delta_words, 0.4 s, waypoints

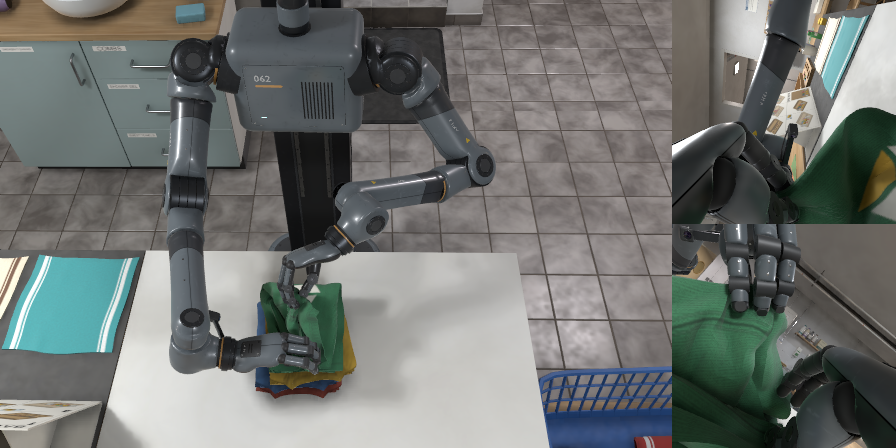R -108 1191 563, 64 77 0, 77 -64 -1, 34, tips 18 34 124, 27 84 125, 6 85 125, -16 85 121. L -117 1119 663, -23 72 -66, 94 33 4, 0, tips 15 -37 124, 24 -51 125, 6 -52 126, -13 -48 121. Base. Camera 1284, -2 80 60, 100 3 0

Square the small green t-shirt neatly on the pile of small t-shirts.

R right 3 up 4 tipaway 0t500500500i500501500m500500500r500500500 L right 0t508460479i498525487m500514492r500500500
